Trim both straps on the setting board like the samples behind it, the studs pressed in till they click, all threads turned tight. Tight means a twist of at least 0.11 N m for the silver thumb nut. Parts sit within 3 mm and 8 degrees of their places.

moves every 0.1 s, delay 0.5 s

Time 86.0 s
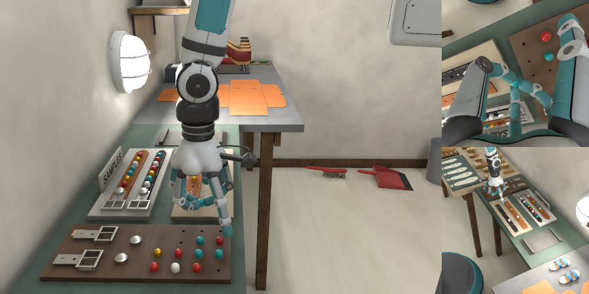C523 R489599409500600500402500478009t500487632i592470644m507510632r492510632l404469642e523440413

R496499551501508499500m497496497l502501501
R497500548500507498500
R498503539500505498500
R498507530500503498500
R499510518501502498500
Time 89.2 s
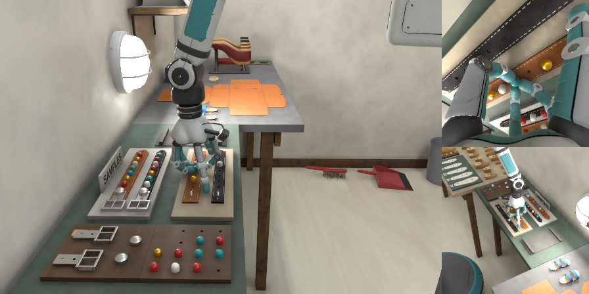C523 R484607461506600500400506503011t500486633i602467638m508511632r492511632l397467637e523453447

Rm502503500r498503500
Ri505499497l495499496
Ri508497494m501501500l492498494
Ri508497494l492498493
hold
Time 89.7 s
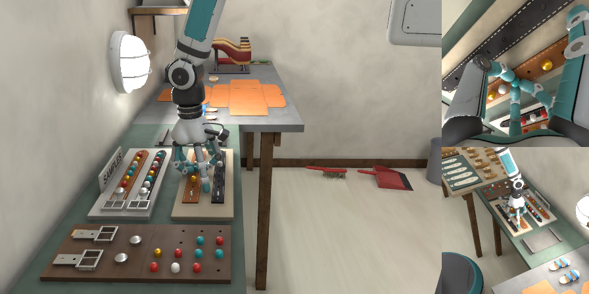C523 R484607461506600500400506503015t500484633i601467638m509512632r491513632l398467638e523453447

hold
Rl499499499
Rl497499497
R501498500l499499499
R501494500500500501500i502500499l498499498
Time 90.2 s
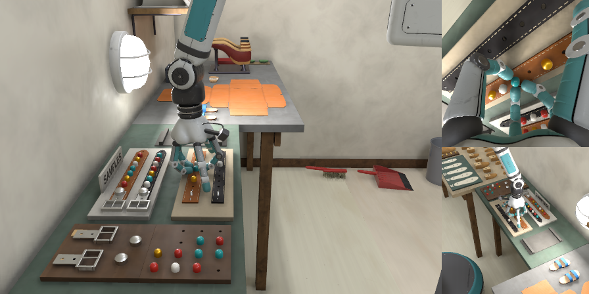C523 R484607461506600500400506503022t500481633i608465633m511515632r489515632l391465633e523453447

R501489500500500502500i502500498
R502485499500500503500i502500498l496499496
R503483496500500503500
R503483489500500503500l497499497
R505486481500500503500l496499496
R507491471500501502500
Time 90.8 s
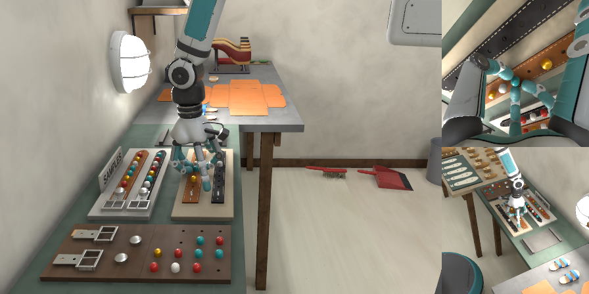C523 R484606461506600500400506503022t500481633i610464631m511515632r489515632l394465635e523452447

R509495462500502501500
R510498453500503500500
R511499448499504500500
R512500446499503500500
R513499446499503500500
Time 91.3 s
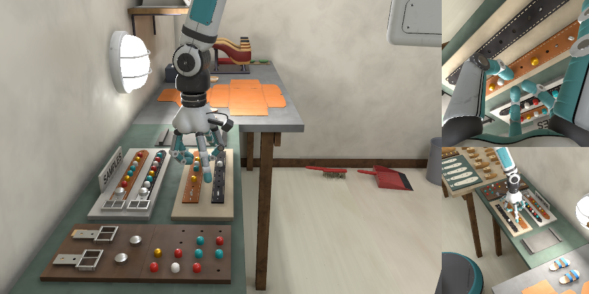C523 R485598456500600500400500503022t500481633i612464629m511515632r489515632l395466636e525443444

R513499446500503500500
R512499446500503500500
R512499446499503500500
R512499447499503500500
R511499452499503500500
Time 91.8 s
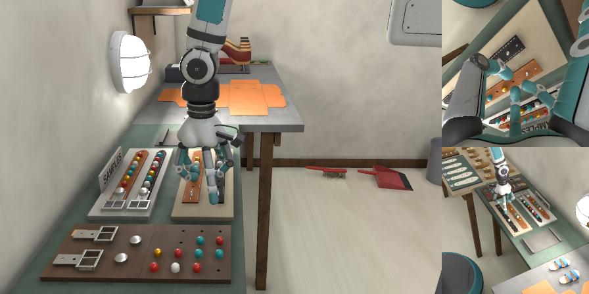C523 R490598431500600500400500509022t500481633i612464629m511515632r489515632l394466636e524438428

R509499460
R506499477
hold
hold
R501499501
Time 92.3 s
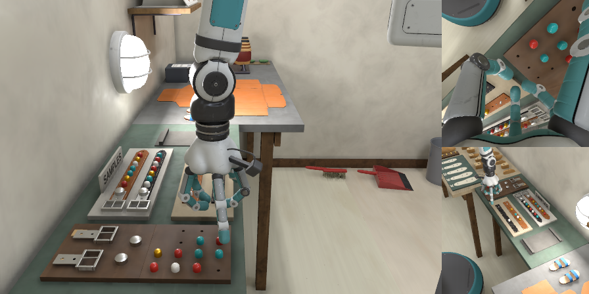C523 R496597401500600501401500515022t500481633i612464629m511515632r489515632l394466636e525437406

R501501500
R501511500
R501520501
R501521501
R501517500
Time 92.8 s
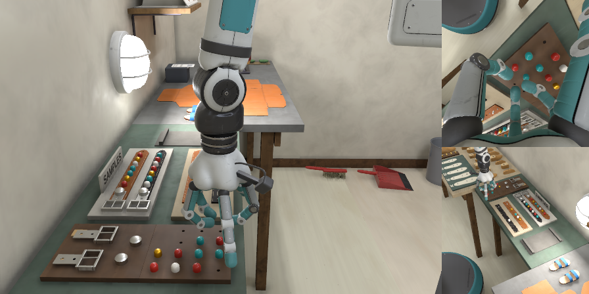C523 R499597390500600500401500516022t500481633i612464629m511515632r489515632l394466636e527437399

R502513500
R501509500
R501504501
hold
hold
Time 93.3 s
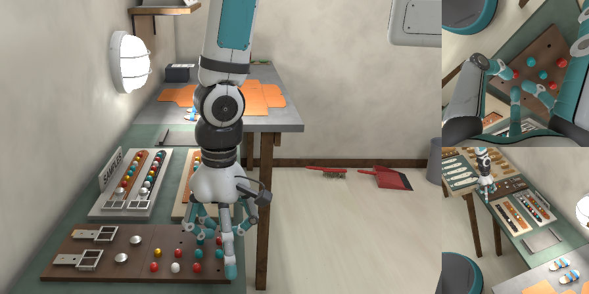C523 R498604390500600500401500516022t500481633i612464629m511515632r489515632l394466636e525443398

Rt500501500m499499500r501499500l493498493
Rt500504500m497496500r503496500
hold
Rt500504500
Rt500504500m497496500r503496500
Rt500504501
Rt500499500m500500499r499500500
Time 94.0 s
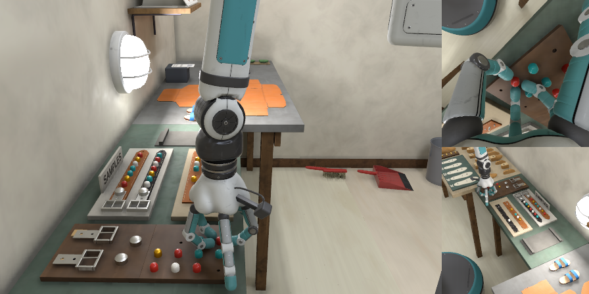C523 R499609390500600500401500516021t500481632i612464629m511515632r489515632l394466635e523447398

Rt500502498i499500502m499499498r501499498l496499497
Rt500504496i496501503m498497496r502497496l500500499
Rt500505496i494502505m497496496r503496496l503501503
R501499500i494502505m497496497r503496497l506502505
R501495500i494502505l506502505
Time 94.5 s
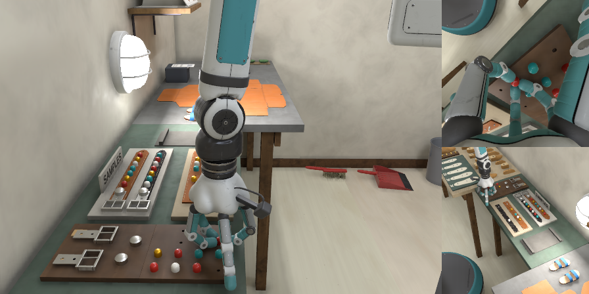C523 R498609390500600500401500516010t500486633i612464629m508510633r492511633l392465633e523447398

R501491501i494502505l506502505
R501485502i494502504l506502504
R501481505i494502504l505501504
R500481511i493502504l503501502
R499484518i493502504l503501502
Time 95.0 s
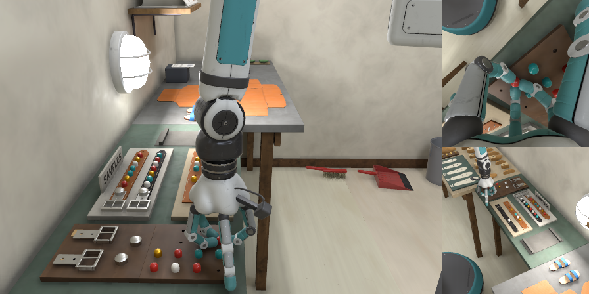C523 R499609390500600500401500516010t500487631i607465633m508510631r492511631l393466635e523447398

R497489525500499500500i493502504l502500501
R496494532
R494497542500498500500i495502503l502500501
R494498550500497500500
R494499554
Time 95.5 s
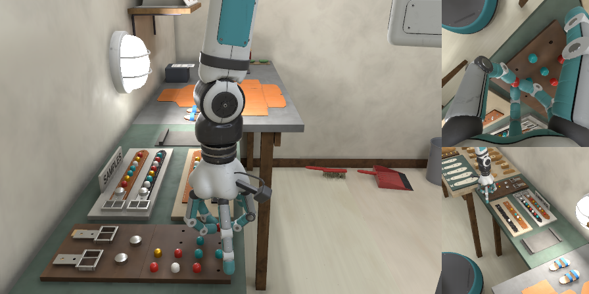C523 R498602392500600500401500516010t500487631i599468640m507510631r492510631l401468641e525441400

R493499555501498500500i498500501l502501501
R493499556501497500500
R493499556
R494499556501498500500l502501501
R493499555501497500500
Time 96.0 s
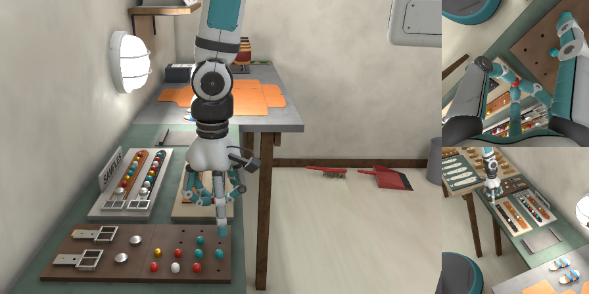C523 R495599412500600499401500513010t500487631i591471644m507510631r492510631l404468642e524438415

R493499555500497500500
R493500555500498499500l502501501
R493499555501498498500
R494500552501498498500
R495502543500498498500
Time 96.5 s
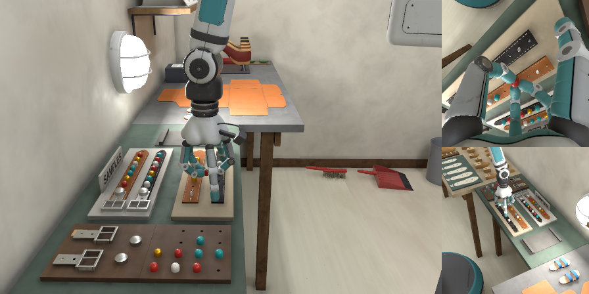C523 R490599442500600500400500509010t500487631i589471645m507510631r492510631l406469643e524440436

R496506533500499498500l502500501
R497510520501500498500
R500513509
R501508503500500499500
R501502501
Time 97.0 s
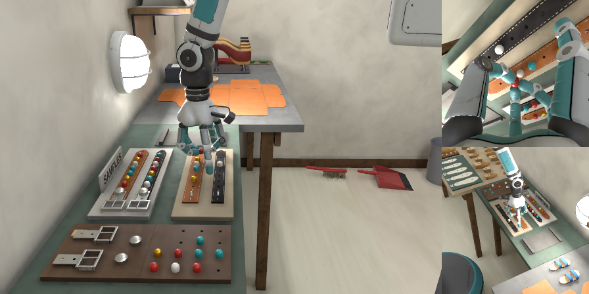C523 R486599473503600499400503504010t500487631i589471645m507510631r492510631l408470644e528447456

hold
hold
R500500500t500503498m498497498r503497498
R500501500t500502499m498498499r502498499
R500502500i501500500m499498499r502499499
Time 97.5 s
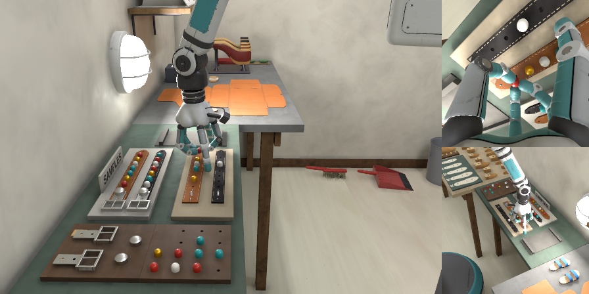C523 R484604481506600499400506503010t500487631i589471645m507510631r492510631l410470645e527453459

R501502500t500501499i502500499m499499499r501499499l499500499
R501502500t500501499i504499498l497499498
R501502500i506498497m499499499r501499499l494498497
R501502500i507498496l493498496
R501502500t500501500i506498496l494498496
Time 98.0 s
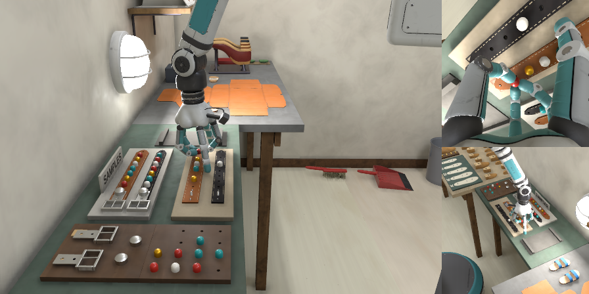C523 R484605481506600499400506503010t500487632i589471645m508510632r492511632l410470645e527454459

R501502500i505498497l495499497
Ri504499497r501500500l495499497
R502500500i504499498m499499500
Ri503499498l497499498
hold
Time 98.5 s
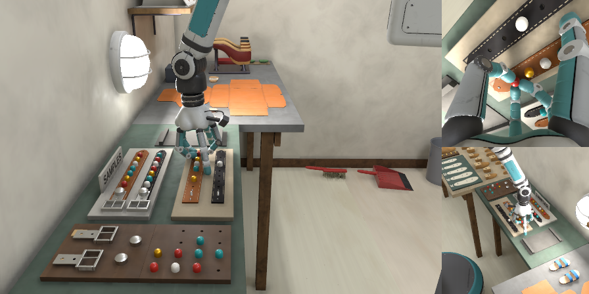C523 R484606481506600499400506503011t500486632i596469642m508511632r492511632l404469642e527455459

hold
Rt500501499m500500499r500500499
Rt500500499m500500499r500499500l501500501
Rt500499500i499500500m500501500r500501500
Rm501501500r500501500
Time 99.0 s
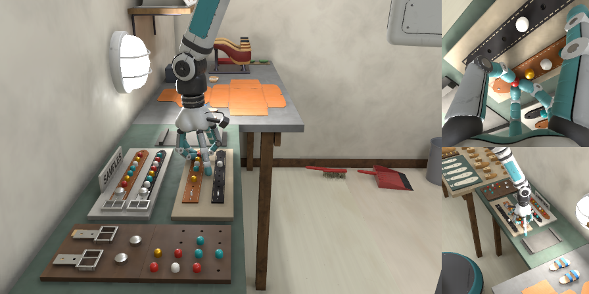C523 R484607481506600499400506503011t500486632i602467638m508511633r492511632l398467638e527456459

Rt500498500r499502500
Rm501501500
Rt500496500m502503500r498503500
Ri506498496m502503500l495498496
Ri509497494r498502500l492497493
Ri509497493l491497493
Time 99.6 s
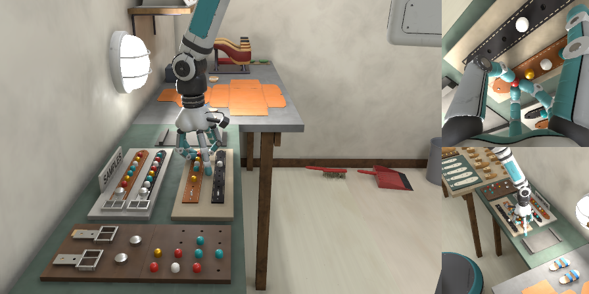C523 R484607481506600499400506503013t500485632i601467638m508511632r492512632l398467639e527456459

Ri506498495l493498494
Ri503499497l495499496
Ri503499498
Ri504499496l497499497
Ri503499497l498499498
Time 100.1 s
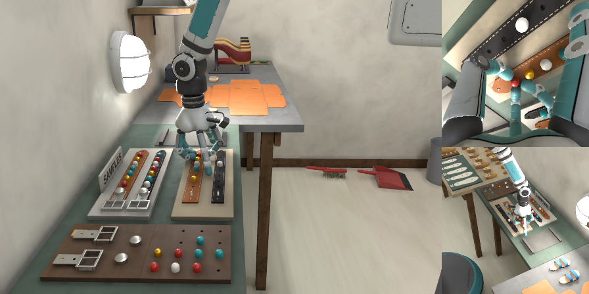C523 R484607481506600499400506503021t500481632i608465633m510514632r490515632l394465635e527456459

hold
R501496501500500501500
R501492501500500502500
R501488500500500503500
R502485498500500503500
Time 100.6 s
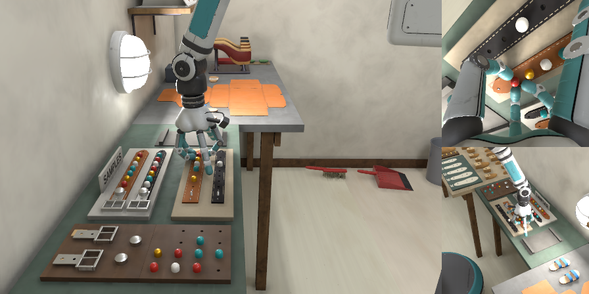C523 R484607481506600499400506503021t500481632i611464630m511515632r489515632l388464630e527456459

R502484493500500503500
R502484487500500503500
R502488478500501502500
R502492469500502501500
R502496460500503500500
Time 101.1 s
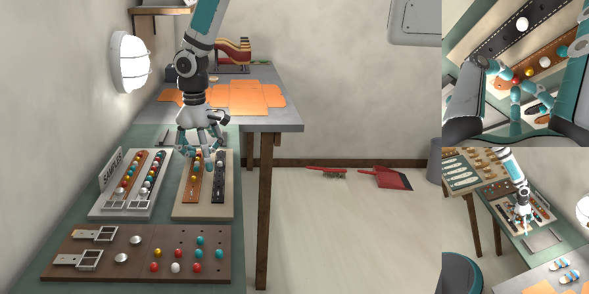C523 R484603481503600500400503503021t500481632i613463629m511515632r489515632l387463629e528451459

R503498453500504500500
R504499449500504500500
R504499447500504500500
R504499447499504500500
R504499447499504500500
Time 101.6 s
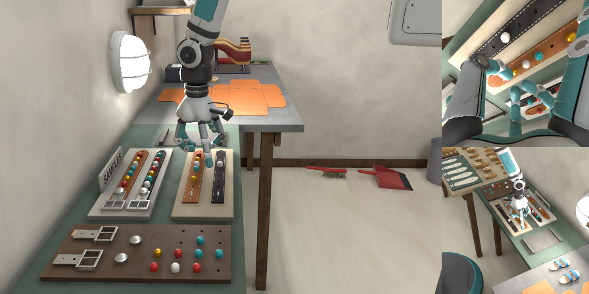C523 R485598471500600500400500505021t500481632i613463629m511515632r489515632l387463629e528444454

R504499448499504500500
R504499447500504500500
R504499447500504500500
R504499447499504500500
R504499448499504500500
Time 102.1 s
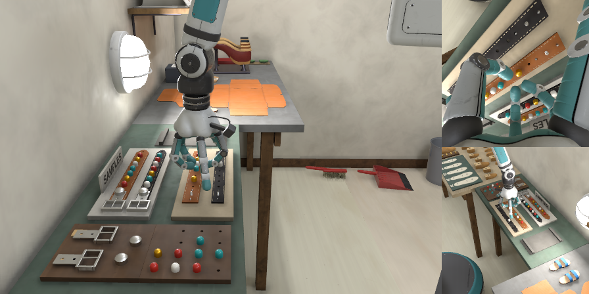C523 R486597441500600500401500513021t500481632i613463629m511515632r489515632l387463629e524440433

R504499448499504500500
R503499451499503500500
R503499457
R503499470499501501500
R502499486
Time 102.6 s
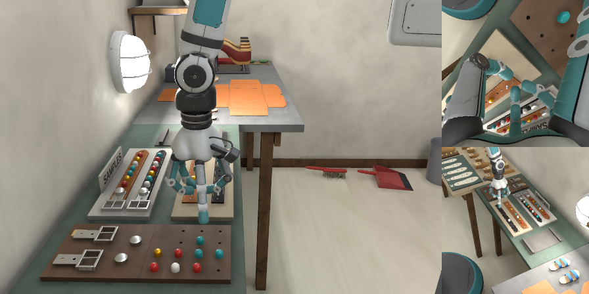C523 R488597412500600500402500521021t500481632i613463629m511515632r489515632l387463629e523439413

hold
hold
hold
hold
R501511501
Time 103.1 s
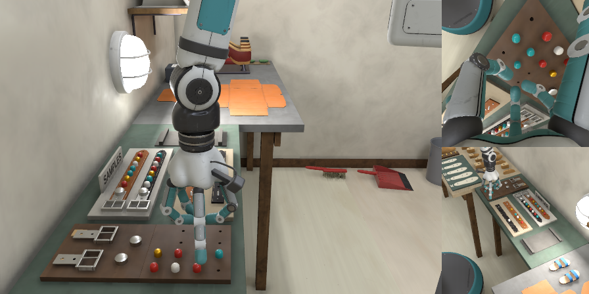C523 R490597391500600500403500524021t500481632i613463629m511515632r489515632l387463629e525439401

R501522501
R501523500
R501517500
R502512500
R502508501
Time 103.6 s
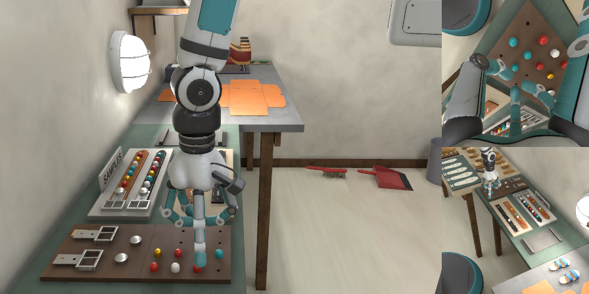C523 R490597390500600500403500525021t500481632i613463629m511515632r489515632l387463629e525439400

R501504501500500500500
hold
Rm501501501
Rt500500501
Rt500501501m500499501r500499501
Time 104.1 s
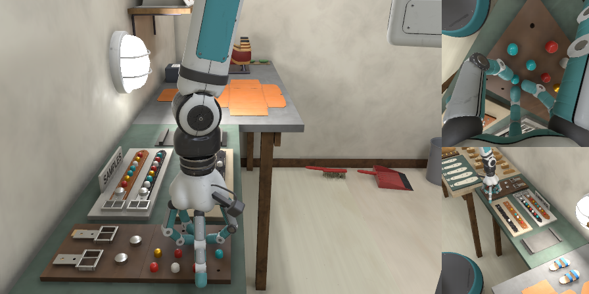C523 R490608390500600500403500525021t500481632i613463629m511515632r489515632l387463629e522449399

Rt500504501m497497501r502497501
Rt500504500
R501500500t500505500m497496500r503496500
Rt500505500m497496500r503496500
Rt500502500m497496500r503496500
Rm500499499r501500499
Rt500503497i497501502m499498497r502498497l501501501
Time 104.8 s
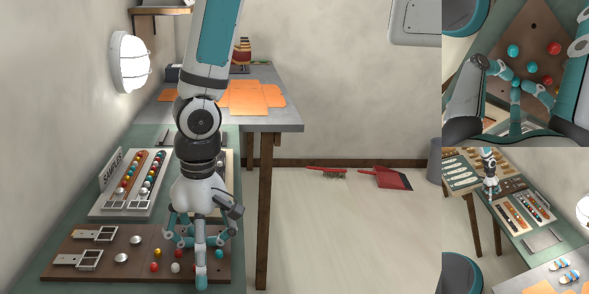C523 R490609391500600500403500525019t500482632i613463629m510514633r489514632l387463629e522450399

Rt500505496i494502505m498496496r503497496l505502504
Rt500506495i494502505m497495496r503496496l507502506
Rt500505496i494502505r503496497
R501496500t500505497i494502505l506502505
R501491500i494502505m497496497l506502505
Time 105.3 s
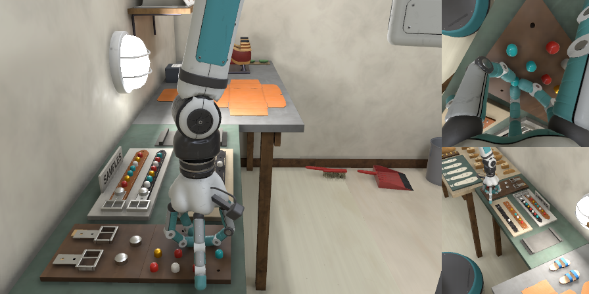C523 R489609390500600500403500525010t500486633i613463629m507510633r492510633l387463629e522449399

R501486502i494502504l506502505
R501483505i494502504l506502505
R501482510500499500500i494502504l506502504
R500483516500498500500i493502504l506502504
R499488523500498500500i493502504l505501503
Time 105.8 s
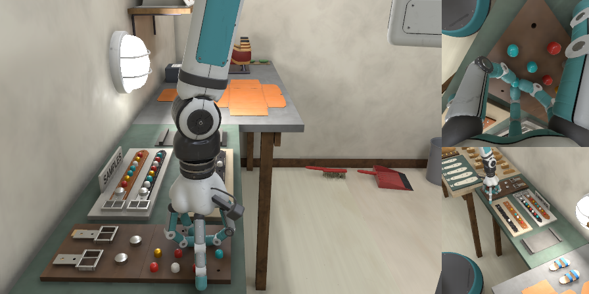C523 R489608391500600500403500525009t500487631i605466635m508510632r492510632l391465632e522449399

R499493530500497500500i494502503l506502503
R498496540500496500500i495502503l505502503
R497498548500495500500
R497499552501495500500l505502502
R497500554501495500500
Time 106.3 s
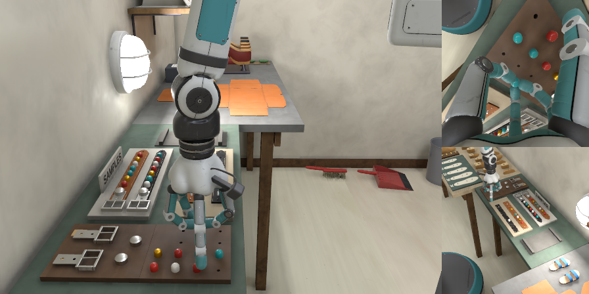C523 R489600394500600500403500523009t500487632i597468641m507510632r492510632l400468640e524442403

R497499554500494499500
R496499554500494499500
R496499552501495499500
R497500549501495498500
R497503541500496498500
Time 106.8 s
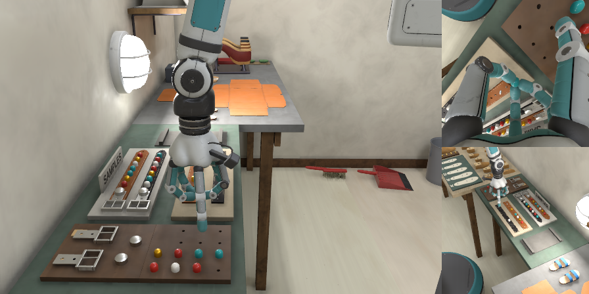C523 R487599416500600500401500516009t500487632i590471645m507510632r492510632l407470643e523440418

R498507531500498498500
R499510518501499498500
R500512509
R501508503500500499500
hold
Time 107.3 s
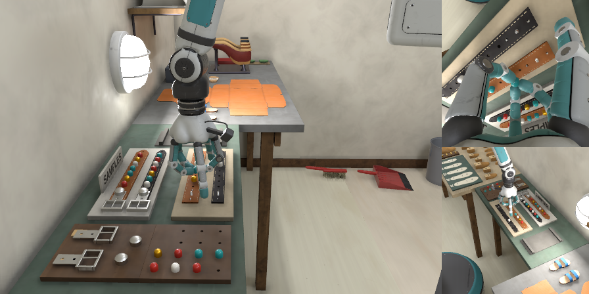C523 R484599445503600500400503505009t500487632i589471645m507510632r492510632l410471644e523443437

hold
R501499501t500504497m497497498r502497498l501500501
R500501501m497498498
R500502500t500503498i500500499m498498499r501498499
R501502500t500502499i502499499l498499499
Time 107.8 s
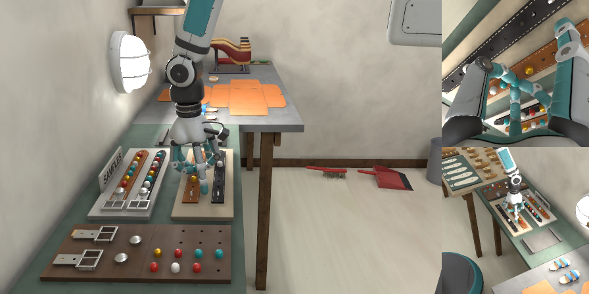C523 R484604454506600500400506503009t500487632i589471645m507510632r492510632l410471644e522449443

R501502500i504499497m499498499r501499499l496498498
R502502500t500501499i506498497l494498497
R502502500i507498496m499499499l493498496
R501502500i507498496l494498496
R501501501i506498497l494498497
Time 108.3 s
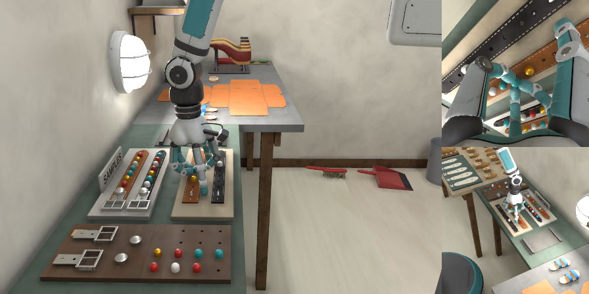C523 R483605454506600500400506503010t500487632i589471645m507511632r492511632l411471645e522450443

R501501501i504498497l495499497
Ri503499498
R501500500i502499498r500499500l498499498
hold
Ri502500499l498499499
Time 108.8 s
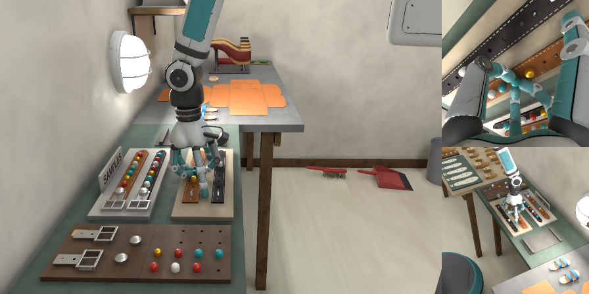C523 R483607454506600500400506503011t500487632i597469641m507511633r492511632l403468641e522452443

Rt500501499
Rt500501500i500500501l501500500
Rt500499500i498500501m501500500r500501500l502501501
Ri498500501m501501500
Rt500499500i499500500r499501500
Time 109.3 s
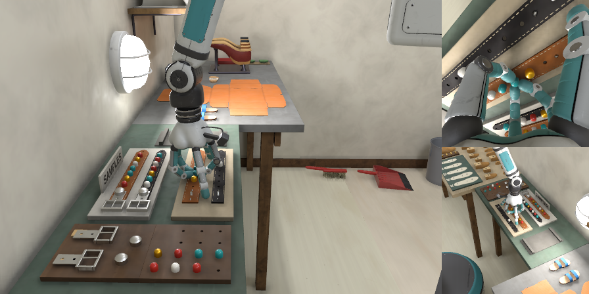C523 R483607454506600500400506503011t500487632i601467638m507511632r491511633l398467638e522452443

Rt500499500m501502500r499501500
Rt500497500m502503500r498503500
Rt500496500m502503500r497504500
hold
hold
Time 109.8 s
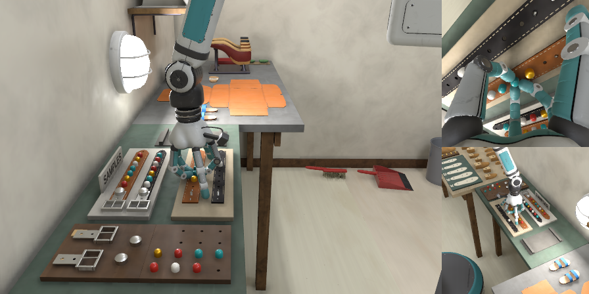C523 R483607454506600500400506503012t500485633i601467639m508511632r491511633l399467638e522452443

Rr500501500
hold
hold
hold
hold
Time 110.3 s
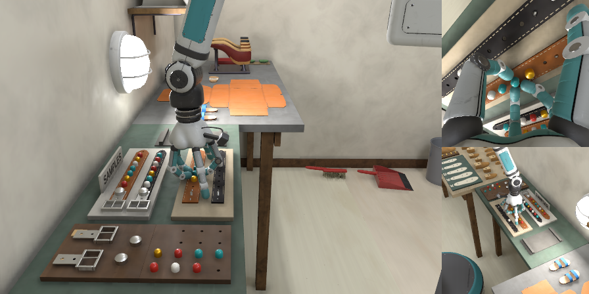C523 R483607454506600500400506503021t500481633i601467638m510514632r488515632l399467638e522452443

hold
R501498500
R501494500500500501500
R502489500500500503500i503499498m501501500l496499497
R502486500500500503500i507498495l492498495
R502484497500500503500i509497493l492497494
R503484491500502503500i508498494l493497494
R505486484500505503500l495498496
R506490476500509501500i503499497
R507494470500514500500
R508498467500517500500
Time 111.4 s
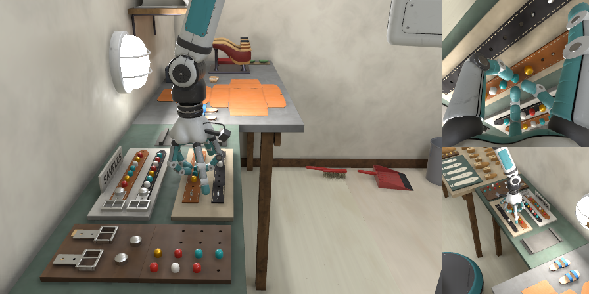C523 R484603454503600500400503503021t500481633i604466636m511515632r489515632l396466636e523448443

R508499466500518500500i503499497
R508499466500518500500
R508499466499518500500
R508499465499518500500
R508499465500518500500
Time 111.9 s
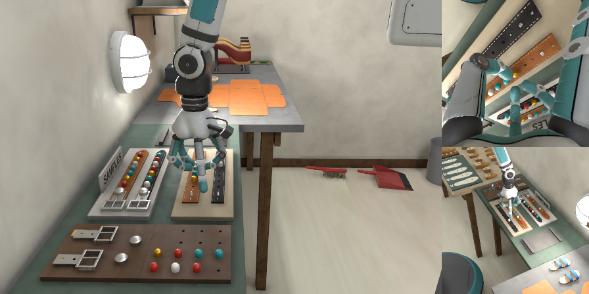C523 R486597442500600500402500520022t500481633i610464632m511515632r489515632l388463629e524440434

R508499465500518500500
R508499466499518501500
R508499466499518501500
R508499466499518500500
R508499465500518500500
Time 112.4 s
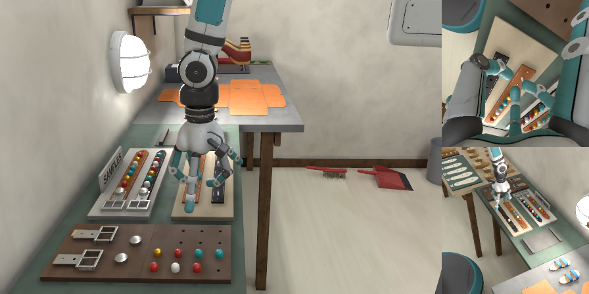C523 R489597425500600500413500549022t500481633i611464631m511515632r489515632l388463629e523438424

R508499465500519500500
R508499465499518500500
R508499465499517500500
R508499465500514500500
R508499467500510500500
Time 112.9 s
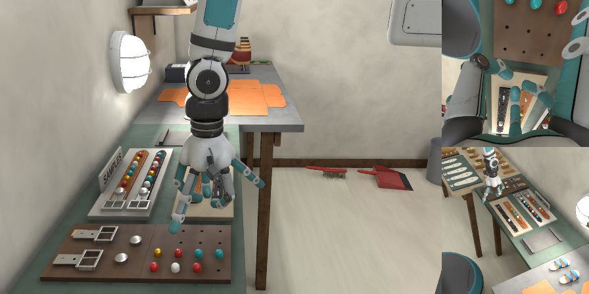C523 R493597406500600500434500575022t500481633i611464631m511515632r489515632l388463629e524438410

R506499479
R503499493499501500500
hold
hold
R501499501
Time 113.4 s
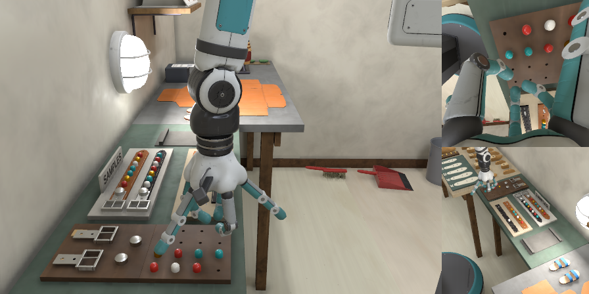C523 R497597387500600501461499592022t500481633i611464630m511515632r489515632l388463629e527438396

hold
R501505500
R501516501
R501522501
R500520500
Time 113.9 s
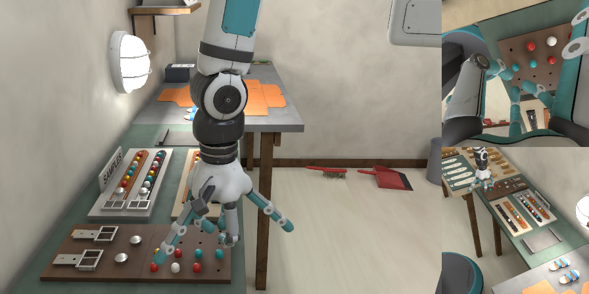C523 R498597381500600500464500593022t500481633i611464630m511515632r489515632l388463629e529438393

R501515500
R501510500
R501506501
hold
hold
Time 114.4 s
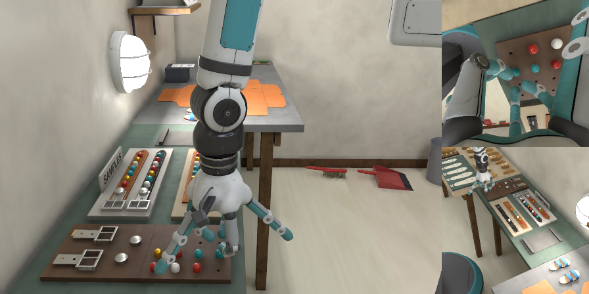C523 R498603381500600500464500593022t500481633i611464630m511515632r489515632l388463629e527443392

Rt500501501i501500499m500499501r501499501
Rt500504501m498496501r503497501
hold
Rt500505500m497496500r503496500
Rt500505500m497496500r503496500
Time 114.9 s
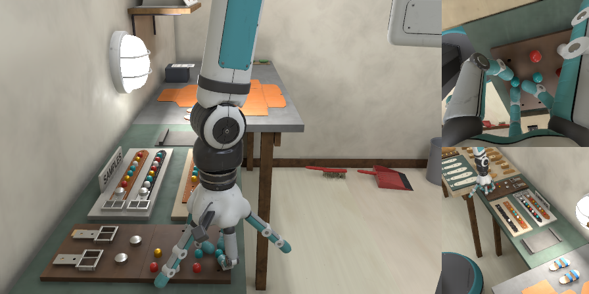C523 R498609381500600500464500593021t500481632i611464631m511515632r489515632l388463629e525448391

Rt500505500m497496500r503496500
Rt500501499m499499499r500499499
R502501500t500503497i501499499m498498497r501498497l502501502
Rt500505495i498501502m497496495r503496495l505502505
Ri495502504r503495496l506502505
Rt500505496i493502506l506502505
